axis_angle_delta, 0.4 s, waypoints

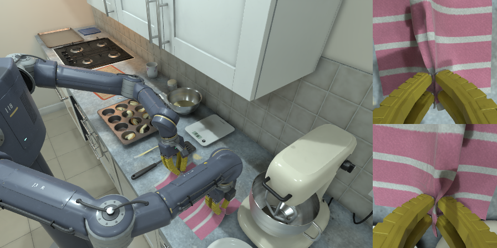R 737 -306 946, 0 0 -100, 85 52 0, 3. L 621 -119 950, 14 -23 -96, -85 -52 0, 3. Camera 538 -737 1719, 14 76 -64, 98 -18 1

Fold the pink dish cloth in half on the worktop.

right position: 0.0 0.0 0.5; rotation: -0.22 0.93 0.28 0.1; gripper: 0.5
left position: 0.1 0.1 0.5; rotation: 0.35 0.94 0.00 0.1; gripper: 0.5
